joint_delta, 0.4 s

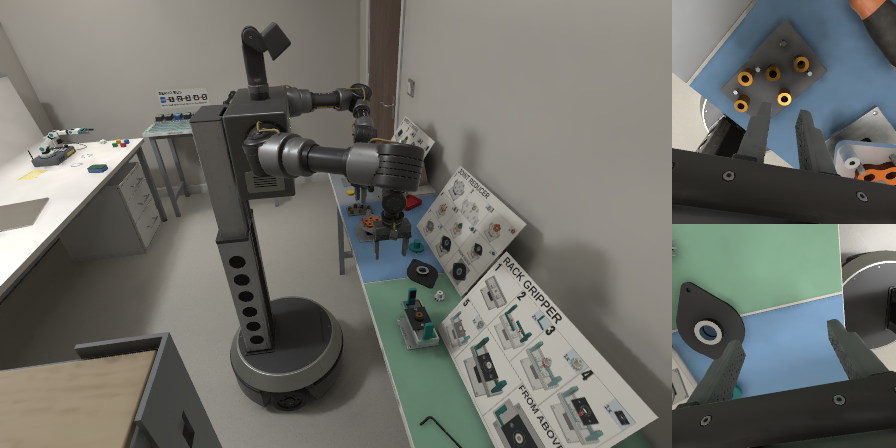R joints 100 42 -124 123 -63 -8 -105, 421 -295 117, 0 0 -100, -100 -3 0, 81. L joints 88 21 -115 119 -68 -14 41, 403 154 75, 0 0 -100, 58 -82 0, 25. Torso joints 792. Base. Camera 167 -1154 818, 8 83 -55, 99 -12 -4

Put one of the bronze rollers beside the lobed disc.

R499500500500500499500500 L454490478451529465460500 B500500500
